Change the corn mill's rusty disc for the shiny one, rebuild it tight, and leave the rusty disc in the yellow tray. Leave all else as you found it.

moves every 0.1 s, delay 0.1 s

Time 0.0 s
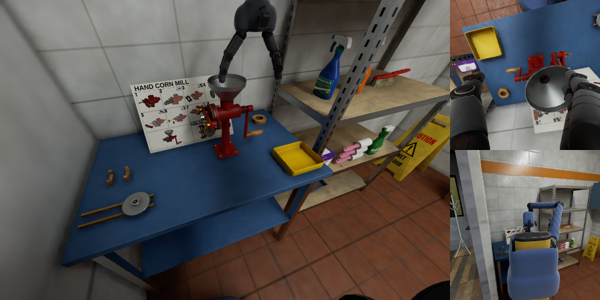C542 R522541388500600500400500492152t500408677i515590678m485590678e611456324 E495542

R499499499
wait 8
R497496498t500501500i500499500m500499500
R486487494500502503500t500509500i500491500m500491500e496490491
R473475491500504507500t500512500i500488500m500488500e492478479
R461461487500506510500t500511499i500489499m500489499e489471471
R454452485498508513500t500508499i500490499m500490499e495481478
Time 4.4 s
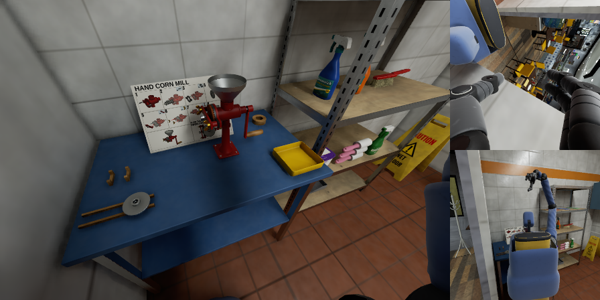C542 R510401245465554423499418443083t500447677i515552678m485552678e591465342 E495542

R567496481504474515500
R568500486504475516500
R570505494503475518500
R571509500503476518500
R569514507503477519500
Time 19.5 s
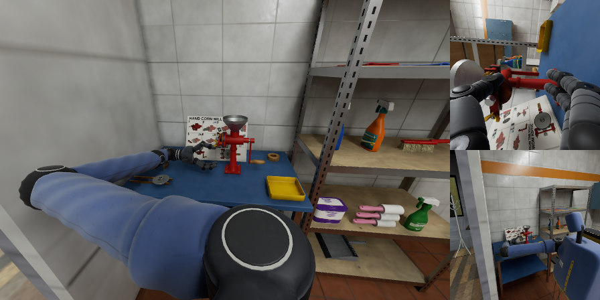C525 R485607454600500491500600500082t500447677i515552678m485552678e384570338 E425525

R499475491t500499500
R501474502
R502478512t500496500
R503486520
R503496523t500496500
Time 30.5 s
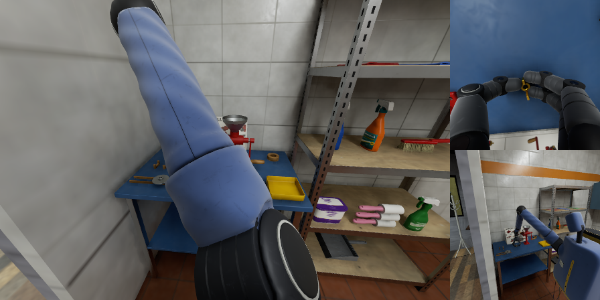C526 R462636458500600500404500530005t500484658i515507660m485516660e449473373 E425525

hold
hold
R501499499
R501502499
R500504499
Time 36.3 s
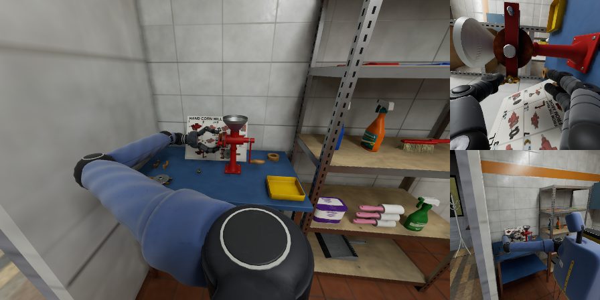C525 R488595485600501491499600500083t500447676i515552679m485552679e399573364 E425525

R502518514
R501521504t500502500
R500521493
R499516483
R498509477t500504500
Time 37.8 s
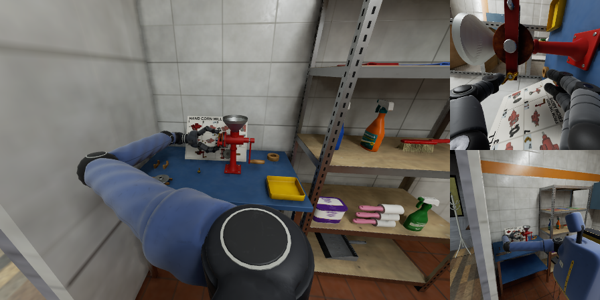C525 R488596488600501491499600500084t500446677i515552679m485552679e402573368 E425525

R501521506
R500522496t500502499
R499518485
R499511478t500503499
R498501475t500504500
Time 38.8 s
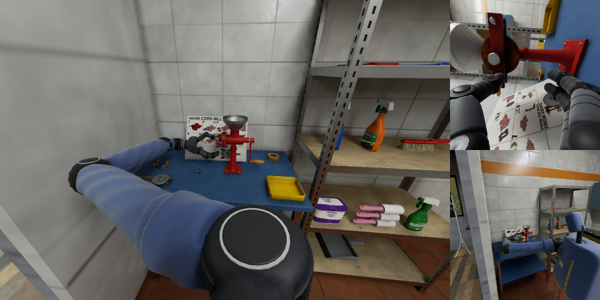C525 R488600480600500491499600500079t500450676i515552679m485552679e396574359 E425525

R503485518t500496501
R503494523t500495501
R503505523
R502514518t500498500
R501520508
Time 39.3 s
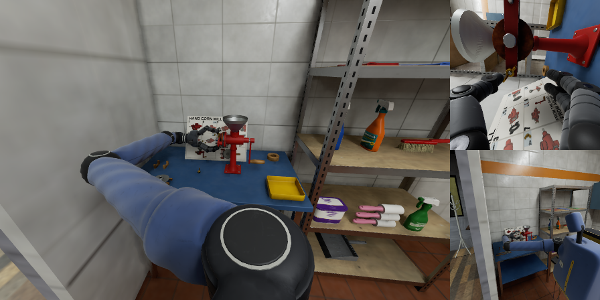C525 R488597490600501491499600500085t500444677i515552679m485552679e403574369 E425525

R501522498
R499519487t500503500
R499513480t500504500
R498503475t500505500
R499494475t500504499
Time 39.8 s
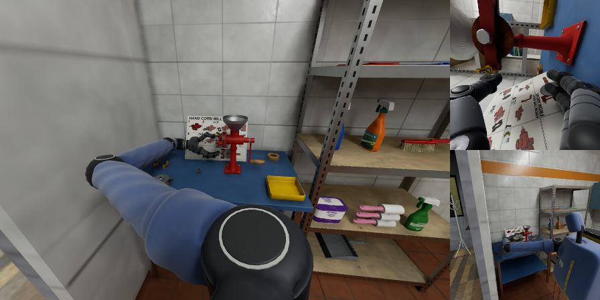C526 R488607487600500491500600500086t500444677i515552679m485552679e401577366 E425525

R498483479t500503499
R499476487
R501474499t500498500
R502476508
R503483517t500495501
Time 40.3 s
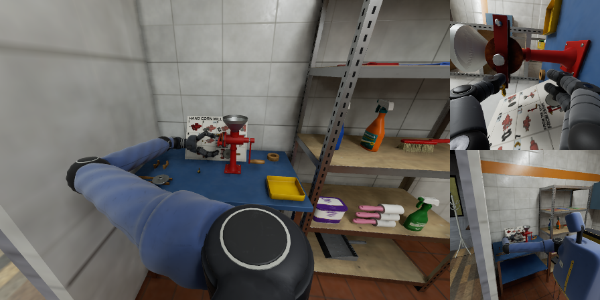C525 R487598481600501491499600500079t500451676i515552679m485552679e396573360 E425525

R503491522
R503502523t500495501
R502512519
R502520511
R501522501
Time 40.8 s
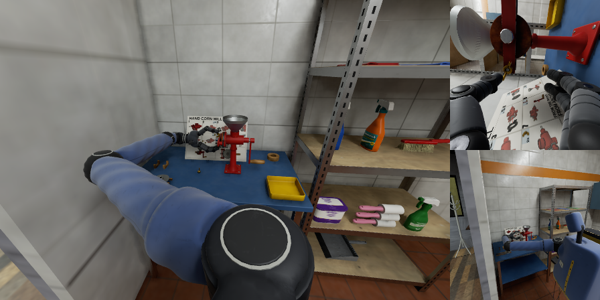C526 R488599491600501491499600500087t500443677i515552679m485552679e403574370 E425525

R499520490t500503500
R498515481t500504499
R498505476t500505499
R499496474
R499485478t500503500
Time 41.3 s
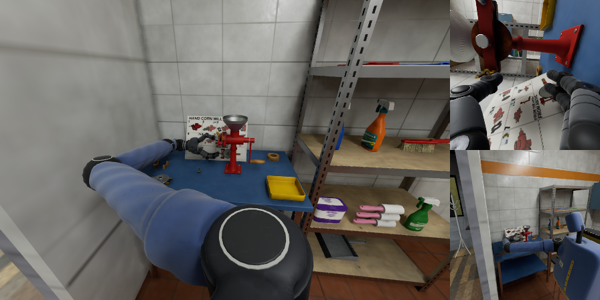C526 R487607484600500491500600499083t500447676i515552679m485552679e398577362 E425525

R499478485
R501474496t500499500
R501475506t500497500
R503481515
R503489521t500496501
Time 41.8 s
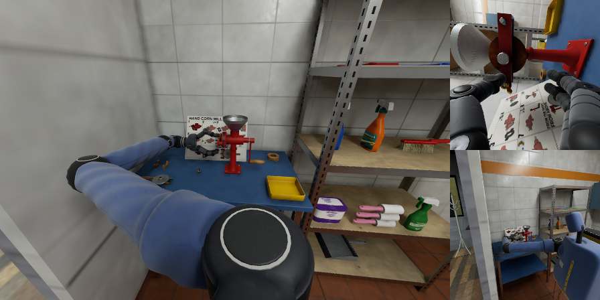C525 R487598481600501491499600500079t500450676i515552679m485552679e396573360 E425525

R503500522t500496501
R502508519
R502506510t500500499
Rt500501500
hold
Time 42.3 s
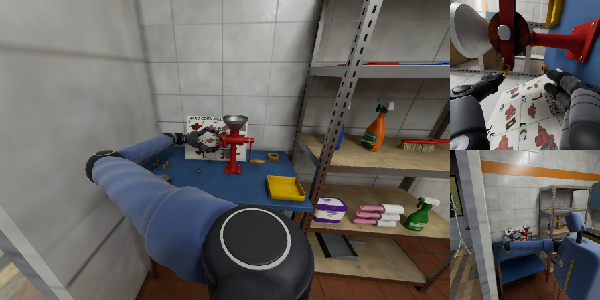C526 R488598491600500491500600500083t500446677i515552679m485552679e402573368 E425525

hold
hold
hold
R501499499
R501499499
hold
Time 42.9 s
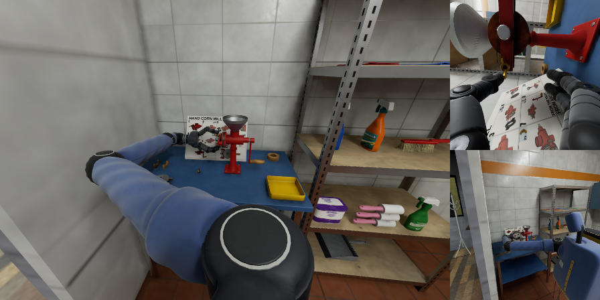C526 R488598491600500491500600500083t500447677i515552679m485552679e402573368 E425525

hold
R504491494t500505500i500495500m500495500
R508484490t500511491i500488490m500488490
R509480487t500512489i500488489m500488489
R508481487t500511485i500488483m500488483
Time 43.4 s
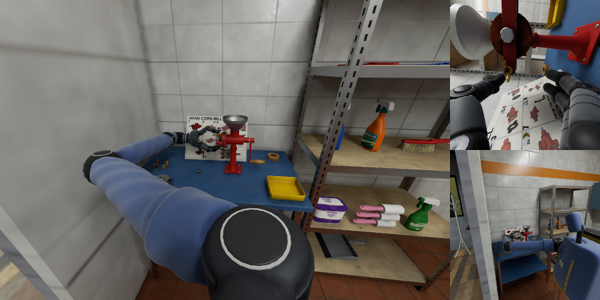C526 R489595489600500491500600500072t500452675i515547677m485546677e401572367 E425525

R507482488t500511488i500489489m500489489
R508483489i500489493m500489493
R506489492t500505497i500490498m500490498
R502495496t500496502i500494500m500494500
Rt500496500i500495500m500495500
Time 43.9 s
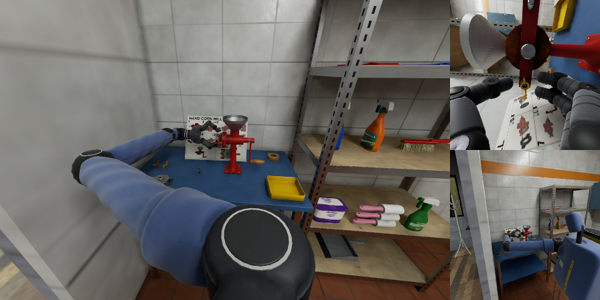C525 R493587484600501491499600500036t500468658i515527660m485527660e398570362 E425525

Rt500500499i500495500m500495500
Rt500504499i500495500m500495500
Ri500495500m500495500
Ri500495500m500495500
Rt500507500i500495500m500495500
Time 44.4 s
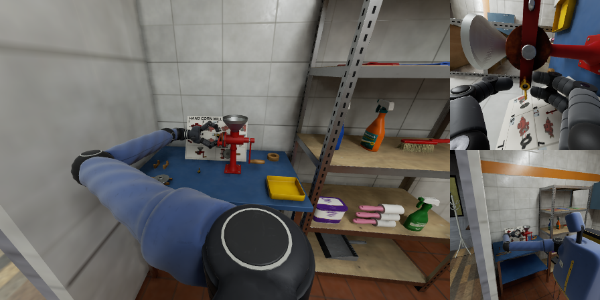C526 R493587484600500491500600500030t500468659i515520660m485520660e398570362 E425525

Rt500507500i500495500m500495500
Rt500507500i500495500m500495500
Rt500506500i500495500m500495500
Rt500506500i500495500m500500499
Rt500506500i500495500
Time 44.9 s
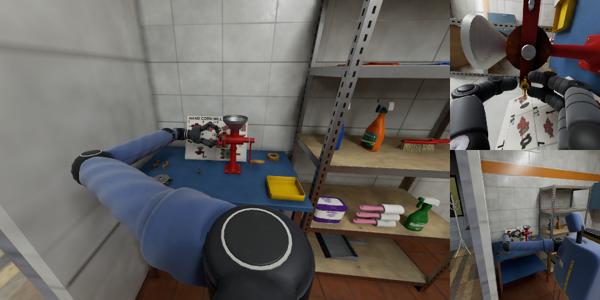C526 R493588484600500491500600500014t500477659i515513660m485514661e398570362 E425525

Rt500506500i500495500
Rt500506500
Rt500501499i500499499m500499500
Rt500502498i500499498m500496499
hold
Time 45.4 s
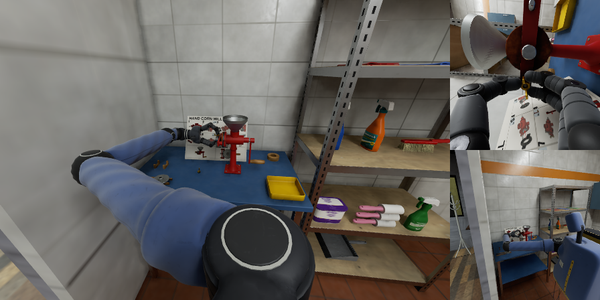C525 R493587484600500491500600500007t500482659i515509660m485516660e398570362 E425525

Rt500503498i500497499m500495498
hold
hold
Ri500498499
hold
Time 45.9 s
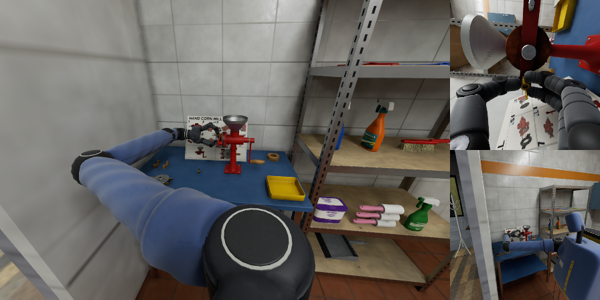C526 R493587484600500491500600500006t500482659i515508660m485514660e398570362 E425525

R500497498
hold
hold
hold
R494498499
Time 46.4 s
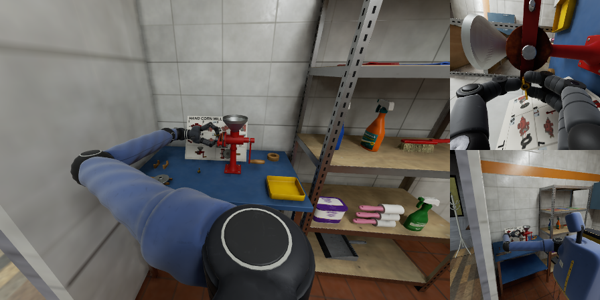C526 R493587483600500491500600500006t500482658i515508660m485514660e397570362 E425525

R485498500
R473498501501500501500
R465501500501500503500
R465507499502501510500
R470512496504502518500t500504498
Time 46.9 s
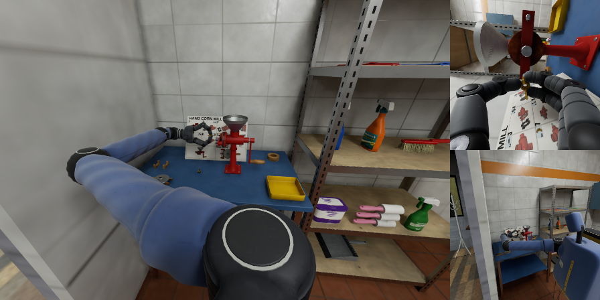C526 R478589484599507491494600501006t500482658i515508660m485514660e397563361 E425525

R478513494505503522500i500498499m500495498
R482514493504503523500
R486516494504502524500
R488517495505502524500
R491517495505503525500e533439517
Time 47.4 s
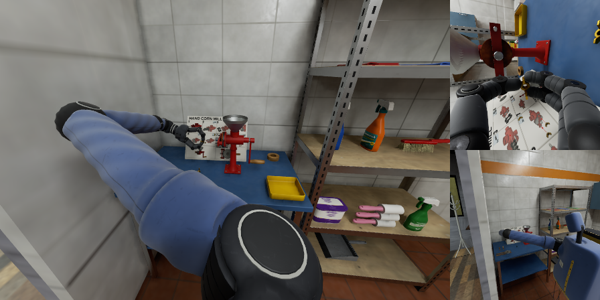C525 R468600482588546489455589510006t500483658i515508660m485514660e404525364 E425525

R494519495505503527500e538441518
R496521494505503530500e544440518
R499521494505504531500e552440520
R501521495506504531500e556445521
R503522496506503531500e560450521
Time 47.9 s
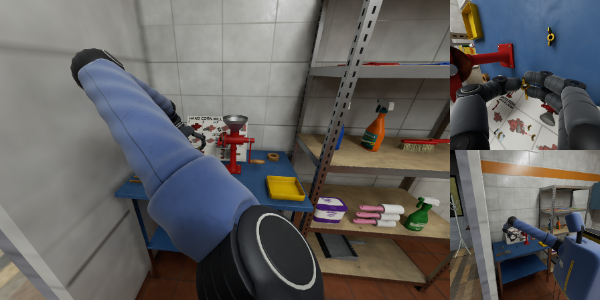C526 R465613480555583491419555521006t500483658i515508660m485514660e425495370 E425525

R503523496506503530500e563458522
R503523496505503529500
R503523497505503527500
R503523497505502523500
R503524497504501518500
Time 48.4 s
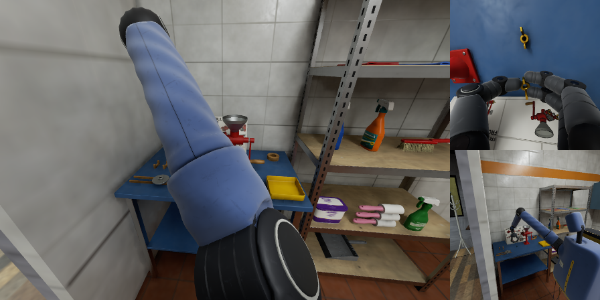C526 R464626479510600498405510528006t500483658i515508660m485514660e455477380 E425525

R502525497502501511500
R502526498501501505500
R501517499
R502506499t500503499m500496498
R501499498t500501500i500499500m500498500
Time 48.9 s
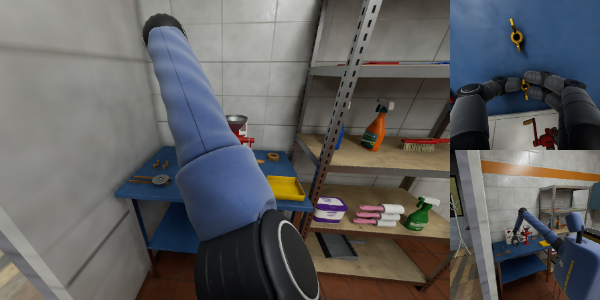C526 R464637478500600500404500530006t500483658i515508660m485514660e461479385 E425525

Rt500499500i500501500m500501500
R501497498t500498500i500502500m500502500
Rt500497499i500504499m500503499
R501497499t500496500i500505500m500504500
Rt500493500i500513500m500507500
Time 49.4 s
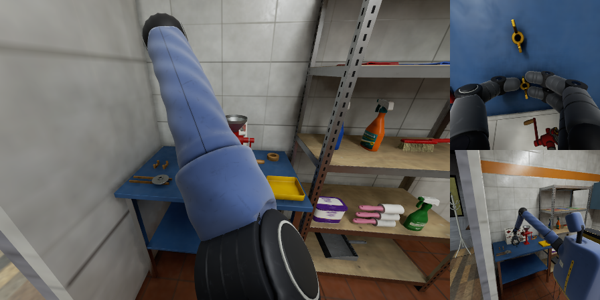C526 R464637478500600500404500529011t500480658i515510659m485516660e461479385 E425525

Rt500497500
hold
Rm500501500
R500496499
R500485498500500499500
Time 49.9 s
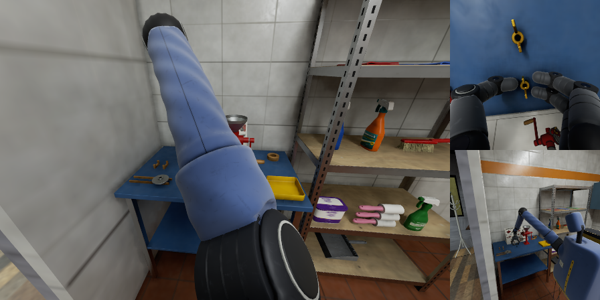C526 R464636478500600500404500530024t500476658i515522660m485523660e461479385 E425525

R500473498500499497500t500497500i500503500m500503500
R499467497498498490500t500492500i500508500m500508500
R499469497496498482500
R497473497495498476500
R497476497495497473500
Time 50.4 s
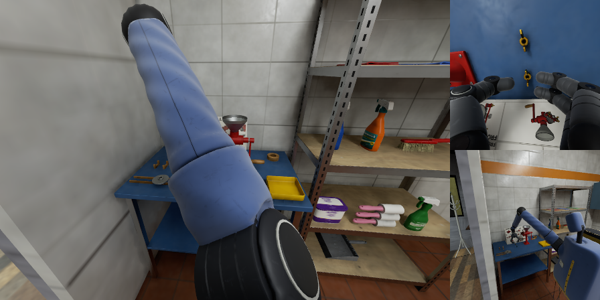C525 R464622477522597496406522526039t500469658i515529660m485530660e445479376 E425525

R497477496495497472500i500501500
R497477496494497471500
R498477495494497471500
R499478496494497471500
R500478495495497471500
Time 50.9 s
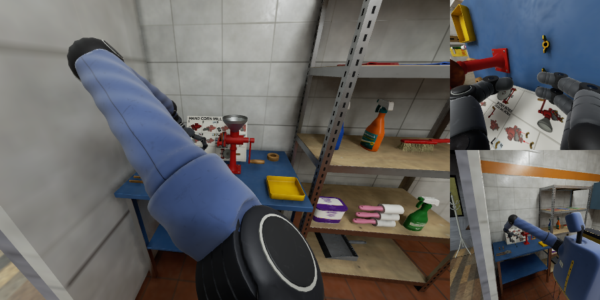C525 R464610476566574490428567517040t500468658i515530660m485530660e416501365 E425525

R502478495495497471500
R506477494494498471500
R509477494494498472500
R514478494495497473500
R517478494496497474500e476583484
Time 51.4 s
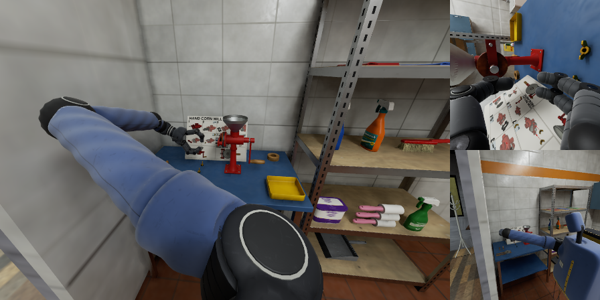C526 R468597473594534489467594507040t500468658i515530660m485531660e395537355 E425525

R521479494496498476500e483580488
R524480493496498478500
R529484494497498483500
R532490495498499490500
R534494495499500495500
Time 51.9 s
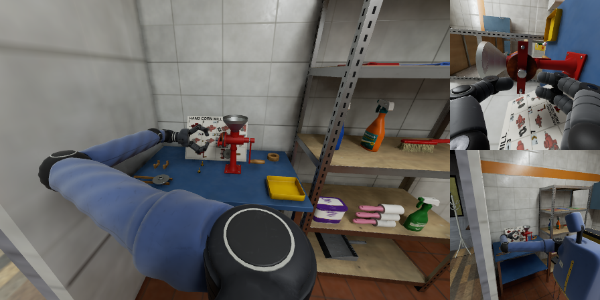C525 R482588471600503491497600501040t500468658i515530660m485531660e390567349 E425525

R532498495
R528498496
R526498497
R520498497t500506500i500495500m500495500
R510499498
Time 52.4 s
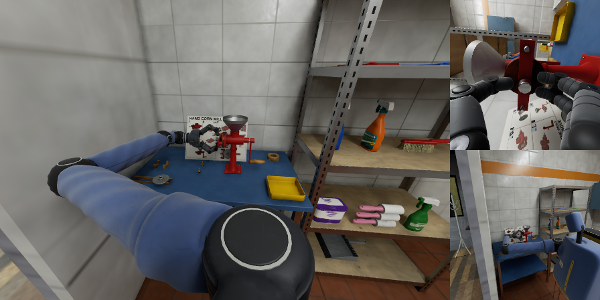C525 R495588470600501491499600500040t500468658i515530660m485530660e391571351 E425525

Ri500495500m500495500
Rt500503500i500495500m500495500
Ri500495500m500495500
Rt500502500i500495500m500495500
Rt500503500i500495500m500495500
